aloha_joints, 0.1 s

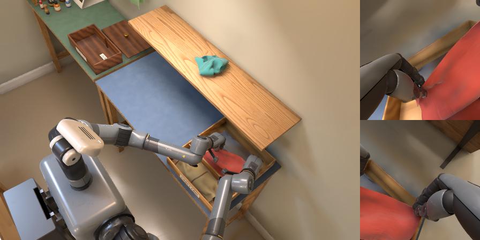R joints 33 39 -42 86 25 -32 33, 722 -144 986, 35 17 -92, 87 31 39, 0, tips 16 43 124, 24 50 124, 6 51 126, -13 47 121. L joints 40 14 -52 71 -4 -65 77, 686 25 919, 19 -2 -98, -96 -22 -18, 0, tips 16 -39 125, 24 -55 126, 6 -52 126, -13 -48 121. Torso joints 759. Base. Camera 42 -456 2259, 36 44 -82, 82 -57 5
[0.697, 0.252, -0.907, 1.244, -0.072, -1.135, 1.336, 0.00, 0.016, -0.039, 0.125, 0.024, -0.055, 0.126, 0.006, -0.052, 0.126, -0.013, -0.048, 0.121, 0.584, 0.682, -0.724, 1.508, 0.439, -0.566, 0.579, 0.00, 0.016, 0.043, 0.124, 0.024, 0.050, 0.124, 0.006, 0.051, 0.126, -0.013, 0.047, 0.121, 0.759, 0.000, 0.000, 0.000]

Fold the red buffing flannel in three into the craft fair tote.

[0.644, 0.318, -0.920, 1.368, -0.117, -1.090, 1.310, 0.00, 0.022, -0.075, 0.106, 0.022, -0.033, 0.115, 0.006, -0.039, 0.119, -0.013, -0.048, 0.121, 0.530, 0.664, -0.688, 1.558, 0.333, -0.626, 0.644, 0.00, 0.022, 0.076, 0.107, 0.023, 0.033, 0.116, 0.006, 0.038, 0.119, -0.012, 0.047, 0.121, 0.759, 0.000, 0.000, 0.000]
